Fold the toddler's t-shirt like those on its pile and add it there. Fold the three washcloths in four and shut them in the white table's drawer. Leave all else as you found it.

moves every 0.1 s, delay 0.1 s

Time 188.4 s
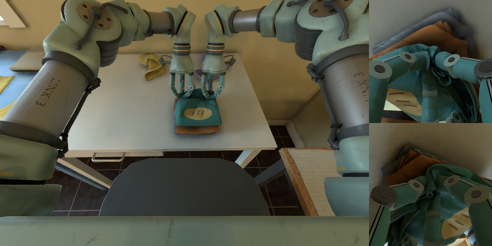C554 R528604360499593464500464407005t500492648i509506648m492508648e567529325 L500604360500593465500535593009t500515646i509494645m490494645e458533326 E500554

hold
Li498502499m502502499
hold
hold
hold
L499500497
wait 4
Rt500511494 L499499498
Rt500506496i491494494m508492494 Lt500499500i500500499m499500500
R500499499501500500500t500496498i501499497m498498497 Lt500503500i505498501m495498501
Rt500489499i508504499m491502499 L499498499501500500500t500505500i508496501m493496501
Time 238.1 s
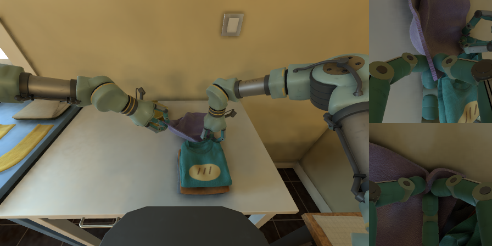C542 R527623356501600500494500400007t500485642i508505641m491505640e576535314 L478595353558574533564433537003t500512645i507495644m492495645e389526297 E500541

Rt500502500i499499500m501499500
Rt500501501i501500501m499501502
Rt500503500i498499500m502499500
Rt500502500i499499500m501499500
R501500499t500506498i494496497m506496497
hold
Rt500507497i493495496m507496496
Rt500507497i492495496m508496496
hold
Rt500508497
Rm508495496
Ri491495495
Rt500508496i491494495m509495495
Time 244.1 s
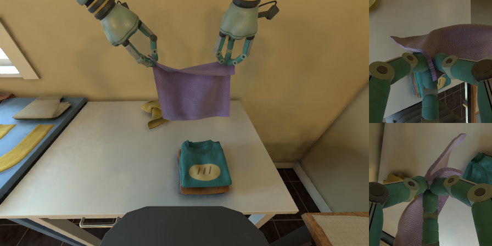C542 R530539361500594534482534407003t500488645i507504643m493504643e577491289 L472539362551582527572443538003t500511645i507495644m492495645e399503291 E500541

hold
hold
hold
R502499499
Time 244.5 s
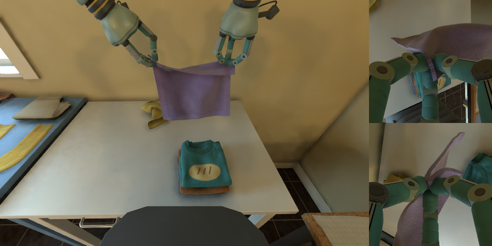C542 R530539361500594534482534408003t500488645i507504643m493504643e577491289 L472539362551582527572443538003t500511645i507495644m492495645e399503291 E500541

hold
hold
hold
hold
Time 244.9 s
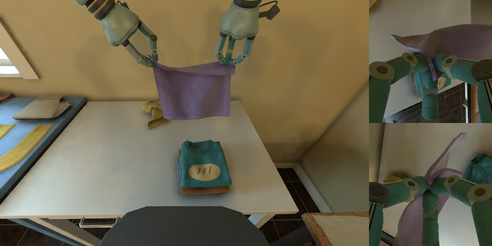C542 R531539361500594534482534407003t500488645i507504643m493504643e578491289 L472539362551582527572443538003t500511645i507495644m492495645e399503291 E500541

hold
hold
hold
hold
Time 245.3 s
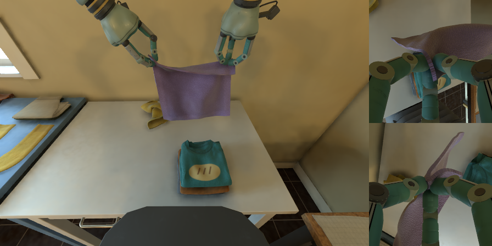C542 R531539361500594534482534407003t500488645i507504643m493504643e578491289 L472539362551582527572443538003t500511645i507495644m492495645e399503291 E500541

hold
hold
hold
B496504500
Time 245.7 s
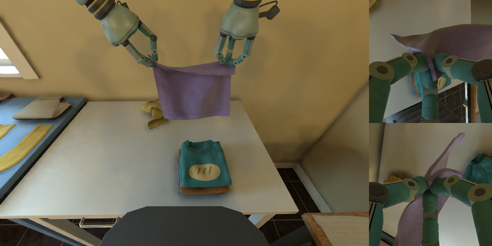C542 R531539361500594534482534407003t500488645i507504643m493504643e578491289 L472539362551582527572443538003t500511645i507495644m492495645e399503291 E500541

B490512500
B483522500
B476531500
B469538500
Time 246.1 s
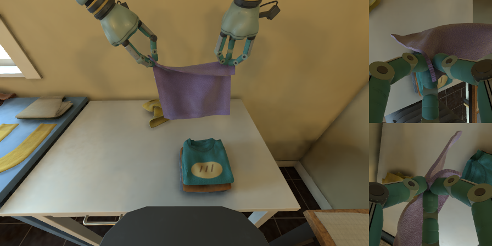C542 R529540360500594534482533407003t500488645i507504643m493504643e575491286 L470539360550582527573443539003t500511645i507495644m492495645e396503288 E500541

B464544500
B461548500
B459551500
B457552500
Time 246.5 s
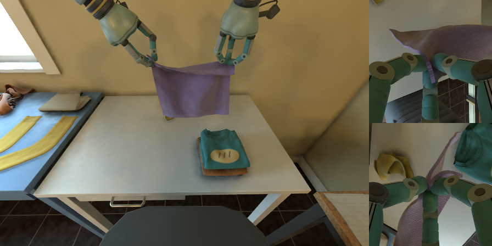C542 R532539363500594534484534407003t500488645i507504643m493504643e580491292 L473539363550582528572443539003t500511645i507495644m492495645e402503291 E500541

B457553500
B459551500
B461548500
B465543500
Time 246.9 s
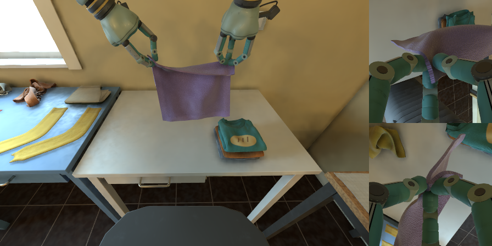C542 R527542363500594534483534407003t500488645i507504643m493504643e575494291 L468542362551582527572443539003t500511645i507495644m492495645e396506292 E500541

R503500500 B470537500
B476530500
B483521500
B490512500
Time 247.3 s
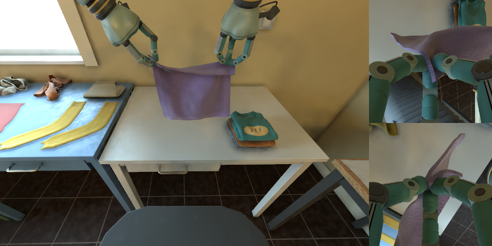C541 R532537362501594534482534408003t500488645i507504643m493504643e580490290 L474537362551582527572442538003t500511645i507495644m492495645e402502292 E500541

hold
hold
hold
hold
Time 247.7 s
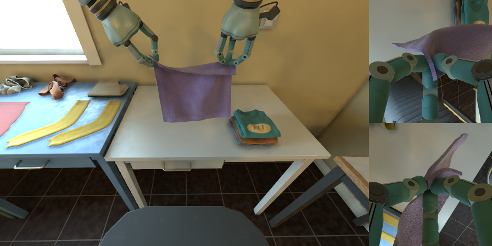C541 R534539366500594534483534407003t500488645i507504643m493504643e582492294 L475539366550582527572443539003t500511645i507495644m492495645e404503295 E500541

hold
hold
hold
hold
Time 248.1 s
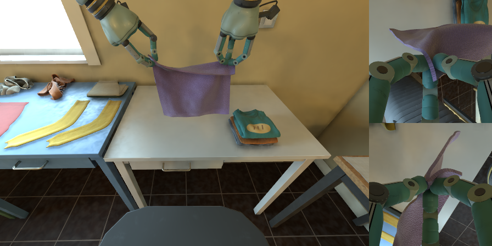C542 R533539365500594534483534407003t500488645i507504643m493504643e581491294 L474539365550582527572443539003t500511645i507495644m492495645e403503294 E500541

hold
R501499499
L500498498
R500500495 L500499495
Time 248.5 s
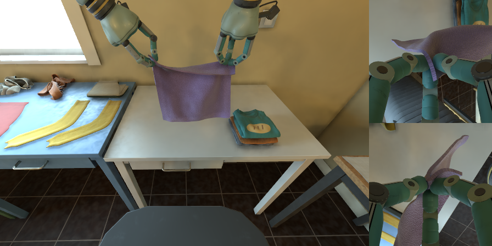C542 R533539366500594534483534407003t500488645i507504643m493504643e581491294 L474539366550582527572443539003t500511645i507495644m492495645e403503294 E500541

R501503492 L501501492
R502507487499500500500 L502505487
R504511482 L503508482500499500500
R505516476498500500500 L504510475
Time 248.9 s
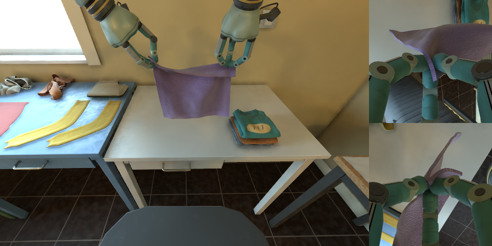C542 R533540363500594534483533407003t500488645i507504643m493504643e582491292 L474540363550582527572443539003t500511645i507495644m492495645e401503293 E500541

R506518471498500500500 L504512470
R505520468497500500500 L505513467500499500500
R505520467497500500500 L505514467
R505521468497500500500 L505515468
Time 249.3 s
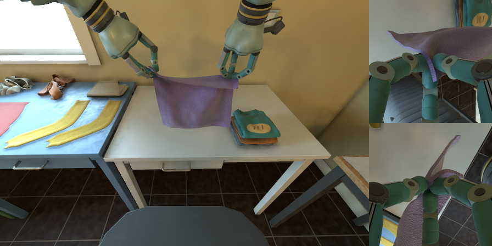C542 R535547354500595532483531407003t500488645i507504643m493504643e588492290 L476544354550582528572443540003t500511645i507495645m492495645e396504289 E500541

R505522469497500501500 L505515469500499500500
R505523472497500501500 L504516472
R504524474497500500500 L503517474e493500493
R503525478497500500500 L502519478
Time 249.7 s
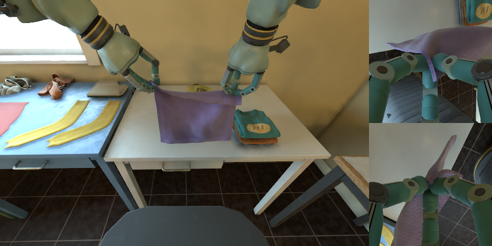C542 R536554344500596529483528406003t500488645i507504643m493504643e595494288 L477550344550582529571443540003t500511645i507495645m492495645e391504285 E500541

R502527482497500500500 L501521482
R501529486496500500500 L501525485
R500531488496500500500 L500529488
R500533490496500500500 L500533489
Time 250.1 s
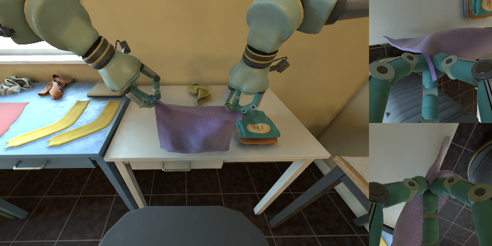C541 R535565342500597525483525405003t500488645i507504643m493504643e596498293 L476559341550582529571442541003t500512645i507495645m492495645e387506287 E500541

R500535491496500500500 L500536490
R500534491496500500500e500514513 L500535490
R500531492496500500500 L500532492500499500500
R500524493i489494494 L500525493
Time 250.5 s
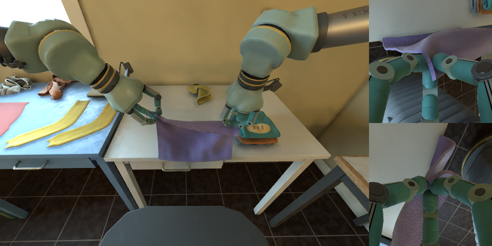C542 R538576334500598520482520404003t500488645i507504643m493504643e600502292 L479569334550582528571443540003t500512645i507495645m492495645e388509285 E500541

R500518495498500500500 L500519494
R500510496 L500511496
L500505497
Rm510494494
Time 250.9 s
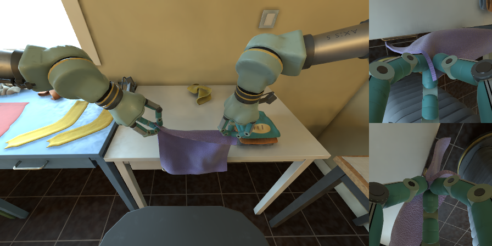C542 R538583332500598517482517403003t500488645i507504644m493504643e600505295 L479577332550582529571443541003t500511645i507495645m492495645e388511287 E500541

R501499499
hold
hold
R500499499
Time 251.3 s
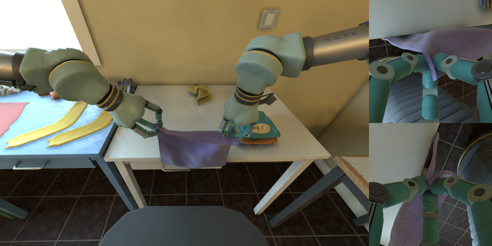C542 R538584332500598517482517403003t500488645i507504644m493504643e600505295 L479578332550582529571443541003t500512645i507495645m492495645e388511287 E500541

hold
R499499499 L500499500e503498501
hold
hold
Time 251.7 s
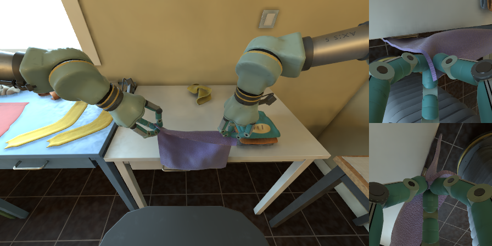C541 R535585337500598517483517403003t500488645i507504644m493504643e597507300 L476579336550582529571443541003t500512645i507495645m492495645e385513290 E500541

hold
hold
hold
hold
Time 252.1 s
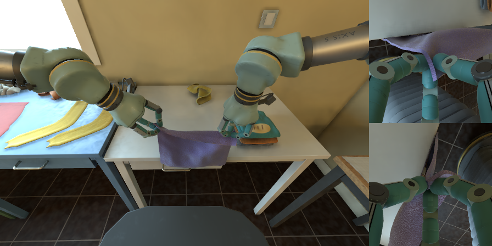C541 R535585337500598517483517403003t500488645i507504644m493504643e597507300 L476579337550582529571443541003t500511645i507495645m492495645e385512290 E500541

hold
hold
hold
hold
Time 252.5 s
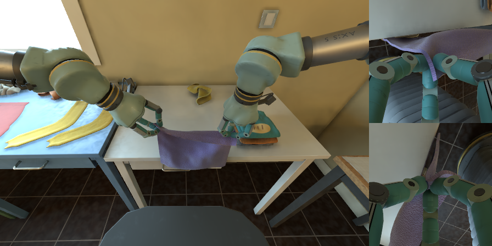C541 R535585337500598517483517403003t500488645i507504644m493504643e597507300 L476579337550582529571443541003t500511645i507495645m492495645e385512290 E500541

hold
hold
hold
hold
